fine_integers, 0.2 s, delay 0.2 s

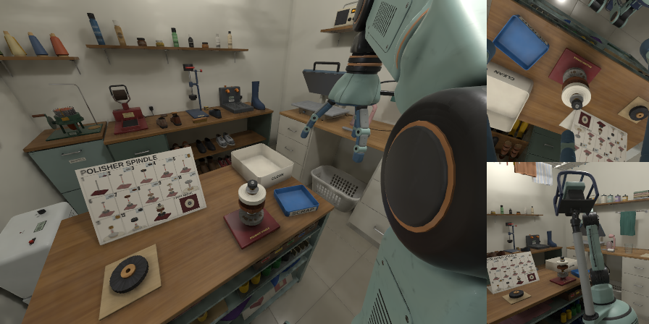R 252 -238 439, 0 0 -100, 0 100 0, 142, tips 0 -82 147, 71 41 147, -71 41 147. Base. Camera 57 163 613, 72 -44 -54, -52 -85 0
25161,-23757,43892,-2,-31416,-3,14210,0,-8181,14668,7072,4075,14675,-7071,4075,14675,0,0,0

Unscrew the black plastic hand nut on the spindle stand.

25125,-23723,43911,-3,-31419,10,14210,0,-8180,14669,7070,4074,14675,-7071,4074,14675,1090,-1878,41
